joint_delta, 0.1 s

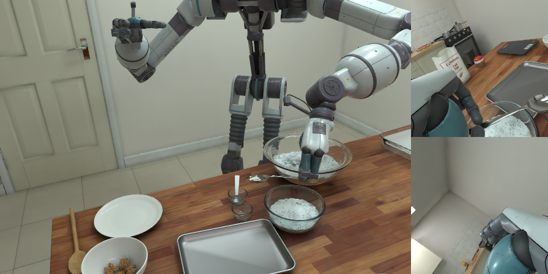R joints 28 45 -5 129 59 -27 87, 632 -165 512, 27 96 7, 96 -27 10, 119, tips 21 -14 152, 30 130 154, 6 130 155. L joints 71 64 -76 102 30 -47 76, 755 367 130, 19 -12 -97, -96 -24 -16, 0, tips 24 -43 133, 28 -67 136, 8 -54 86. Torso joints 529. Camera 1559 468 642, -81 -39 -43, -41 91 -6

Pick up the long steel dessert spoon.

Rt500500500m500500500 L519512482442584593373500t501495498i500504497m500500500
